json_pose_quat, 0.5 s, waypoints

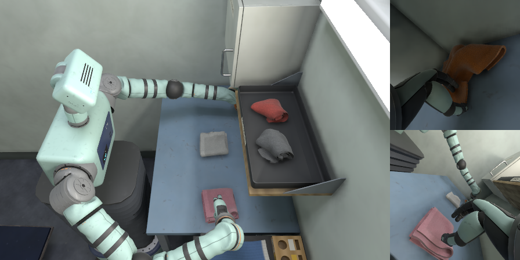R 524 -202 126, -1 27 -96, -4 96 27, 40, tips 13 13 104, 18 65 105, 3 66 105. L 687 432 23, 2 4 -100, -50 -86 -5, 37, tips 12 -14 104, 18 -64 105, 3 -64 105. Base. Camera 464 -589 1072, -2 63 -77, 100 0 -2
{"right": {"position": [0.524, -0.202, 0.126], "rotation": [0.004, 0.022, -0.991, -0.134], "gripper": 0.040, "thumb": [0.013, 0.013, 0.104], "index": [0.018, 0.065, 0.105], "middle": [0.003, 0.066, 0.105]}, "left": {"position": [0.687, 0.432, 0.023], "rotation": [0.023, -0.965, 0.260, -0.005], "gripper": 0.037, "thumb": [0.012, -0.014, 0.104], "index": [0.018, -0.064, 0.105], "middle": [0.003, -0.064, 0.105]}, "base": [0.000, 0.000, 0.000]}

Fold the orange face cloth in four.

{"right": {"index": [0.018, 0.066, 0.105]}, "left": {"position": [0.682, 0.432, 0.020], "rotation": [0.026, -0.965, 0.260, -0.007]}}
